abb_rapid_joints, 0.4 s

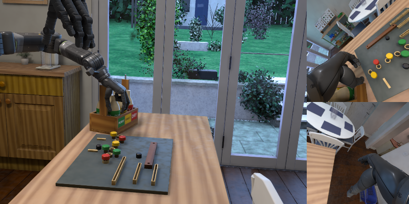R joints 114 38 -80 70 -110 95 -132, 595 -287 461, 0 0 -100, 94 -34 0, 96, tips 15 -12 123, 21 106 124, 4 106 125, -13 107 122, -28 104 102. L joints 95 79 -107 108 60 -48 46, 472 409 141, 0 1 -100, -100 -7 0, 37, tips 14 -21 124, 24 -73 126, 7 -73 126, -10 -40 66, -21 -39 60. Torso joints 324. Base. Camera 898 -899 494, -19 96 -23, 98 21 4
T_ROB_R: MoveAbsJ [113.6,37.7,-80.0,70.1,-110.4,94.7,-132.5], vmax, fine, tool0;
T_ROB_R: g_MoveTo 96.0;
T_ROB_R: Set_thumb [15.0,-12.0,123.1];
T_ROB_R: Set_index [21.1,105.6,124.2];
T_ROB_R: Set_middle [4.0,106.3,125.3];
T_ROB_R: Set_ring [-12.5,106.7,121.6];
T_ROB_R: Set_little [-28.1,104.4,102.2];
T_ROB_L: MoveAbsJ [95.3,78.9,-107.3,107.7,59.9,-48.0,45.9], vmax, fine, tool0;
T_ROB_L: g_MoveTo 37.5;
T_ROB_L: Set_thumb [14.5,-20.7,124.4];
T_ROB_L: Set_index [23.6,-73.3,125.6];
T_ROB_L: Set_middle [6.6,-73.1,125.6];
T_ROB_L: Set_ring [-10.1,-39.9,65.7];
T_ROB_L: Set_little [-21.1,-39.3,59.6];
Set_torso [324.3];
Set_base [0.0,0.0,0.0];

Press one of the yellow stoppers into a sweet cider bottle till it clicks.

T_ROB_R: MoveAbsJ [113.8,37.7,-80.0,70.0,-110.4,94.9,-132.5], vmax, fine, tool0;
T_ROB_R: Set_thumb [14.9,-12.0,123.1];
T_ROB_L: MoveAbsJ [89.6,74.5,-114.2,106.7,46.0,-40.5,61.0], vmax, fine, tool0;
T_ROB_L: Set_thumb [14.6,-20.6,124.4];
T_ROB_L: Set_ring [-10.1,-39.9,65.1];
T_ROB_L: Set_little [-21.5,-39.2,59.0];
Set_torso [322.9];
Set_base [0.1,0.0,0.0];
